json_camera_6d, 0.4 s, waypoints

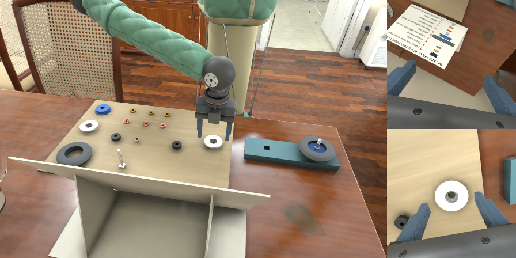R 62 17 807, -1 77 64, 98 12 -12, 74. L 232 -244 402, -36 86 36, 93 34 13, 110. Camera 578, 1 -77 -64
{"right": {"position": [0.062, 0.017, 0.807], "rotation": [0.173, -0.628, 0.759, 0.985, 0.120, -0.125], "gripper": 0.074}, "left": {"position": [0.232, -0.244, 0.402], "rotation": [0.011, -0.381, 0.925, 0.933, 0.337, 0.127], "gripper": 0.110}}

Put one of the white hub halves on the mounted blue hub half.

{"right": {"position": [0.063, 0.033, 0.821], "rotation": [0.172, -0.628, 0.759, 0.985, 0.120, -0.124], "gripper": 0.074}, "left": {"position": [0.233, -0.244, 0.402], "rotation": [0.011, -0.381, 0.925, 0.933, 0.338, 0.128], "gripper": 0.110}}
